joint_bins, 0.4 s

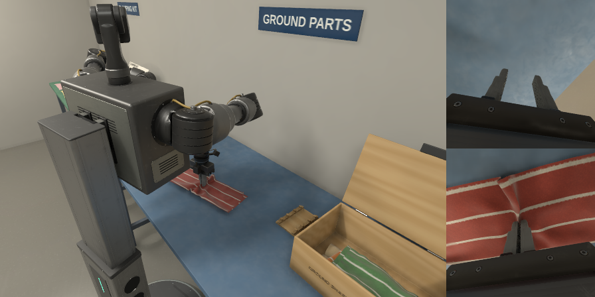R joints 81 -8 -121 97 -61 -12 14, 377 11 28, 0 0 -100, 0 -100 0, 3. L joints 103 57 -122 123 -68 -6 -117, 410 380 160, 1 0 -100, -100 0 -1, 46. Torso joints 864. Base. Camera -370 -711 803, 68 54 -49, 62 -79 -1

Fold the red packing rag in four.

144 132 141 145 117 138 140 0 128 128 128 127 128 128 128 107 128 128 128 128
